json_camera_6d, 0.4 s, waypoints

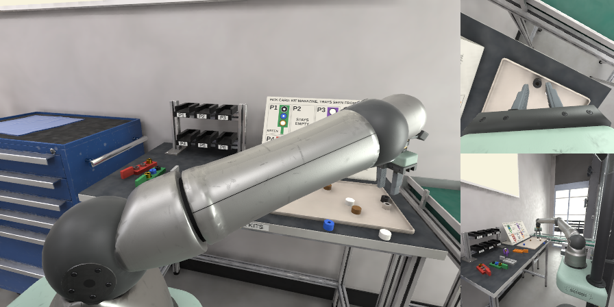R 463 98 706, 15 91 39, 30 33 -90, 34. Base. Camera 385, 1 -94 -35
{"arm": {"position": [0.463, 0.098, 0.706], "rotation": [0.944, -0.244, 0.221, 0.296, 0.332, -0.896], "gripper": 0.034}, "base": [0.000, 0.000, 0.000]}

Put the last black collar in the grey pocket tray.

{"arm": {"position": [0.465, 0.122, 0.716], "rotation": [0.944, -0.252, 0.211, 0.289, 0.333, -0.897], "gripper": 0.034}, "base": [0.000, 0.000, 0.000]}
